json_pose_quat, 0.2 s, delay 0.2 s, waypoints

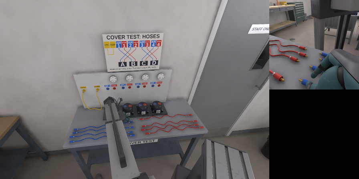R 334 -510 893, -42 -46 -78, -69 72 -6, 0, tips 17 39 122, 16 65 123, 7 33 77, -7 29 70, -18 28 65. Base. Head -64 35. Camera -9 90 1696, 35 -74 -58, -90 -43 0
{"arm": {"position": [0.334, -0.510, 0.893], "rotation": [0.294, 0.344, -0.879, 0.149], "gripper": 0.000, "thumb": [0.017, 0.039, 0.122], "index": [0.016, 0.065, 0.123], "middle": [0.007, 0.033, 0.077], "ring": [-0.007, 0.029, 0.070], "little": [-0.018, 0.028, 0.065]}, "base": [0.000, 0.000, 0.000], "head": [-1.123, 0.615]}

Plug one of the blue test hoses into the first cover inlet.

{"arm": {"position": [0.343, -0.504, 0.907], "rotation": [0.283, 0.347, -0.880, 0.156], "gripper": 0.004, "thumb": [0.016, 0.031, 0.122], "index": [0.015, 0.065, 0.123], "middle": [0.007, 0.035, 0.082], "ring": [-0.008, 0.031, 0.075], "little": [-0.018, 0.031, 0.068]}, "base": [0.000, 0.000, -0.001]}
